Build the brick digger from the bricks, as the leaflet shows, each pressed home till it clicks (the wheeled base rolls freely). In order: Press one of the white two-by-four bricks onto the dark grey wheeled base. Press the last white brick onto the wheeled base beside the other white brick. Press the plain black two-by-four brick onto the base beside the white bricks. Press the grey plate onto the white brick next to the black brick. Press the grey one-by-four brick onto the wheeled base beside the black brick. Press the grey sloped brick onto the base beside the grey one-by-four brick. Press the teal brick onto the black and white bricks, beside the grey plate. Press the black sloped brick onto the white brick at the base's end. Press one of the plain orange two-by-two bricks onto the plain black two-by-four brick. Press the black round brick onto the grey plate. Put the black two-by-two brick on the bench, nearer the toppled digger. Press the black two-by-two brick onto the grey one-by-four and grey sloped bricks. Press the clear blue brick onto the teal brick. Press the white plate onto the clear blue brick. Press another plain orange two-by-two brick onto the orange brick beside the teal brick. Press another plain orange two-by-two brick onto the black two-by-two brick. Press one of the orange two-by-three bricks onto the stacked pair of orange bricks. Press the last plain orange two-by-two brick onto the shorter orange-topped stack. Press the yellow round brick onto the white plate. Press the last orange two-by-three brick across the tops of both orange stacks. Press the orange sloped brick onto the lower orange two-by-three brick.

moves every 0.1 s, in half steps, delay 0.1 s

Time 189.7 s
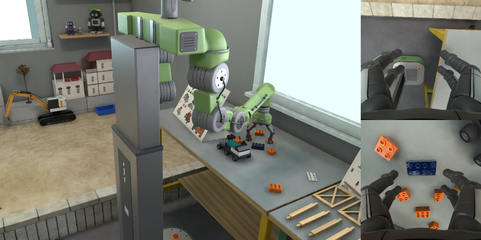C524 R604687626500600500403500526085t519449647i518551647m482550647r482449647e555636567 L442684711500600500586500551072t518544647i518456646m482457647r482543647e468636640

R495522497t500512500i500489500m500488500r500511500
R496524498i500488500m500488500r500512500
R499522497t500506500i500488500m500488500r500512500
R499514497t500506500i500488500m500488500r500512500
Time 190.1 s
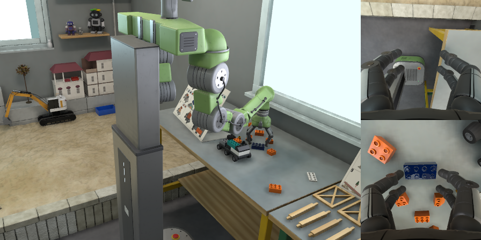C524 R603692625500600500403500526063t519461647i518540647m482538647r482461647e554638566 L442684711500600500586500551072t518544647i518456646m482457647r482543647e468636640

R499508497t500502500i500500499m500488500r500512500
R499504497t500501500i500499500m500496500r500505500
Rt500511498i500483496m500488496r500512496
Rt500522495i500467491m500476490r500525490
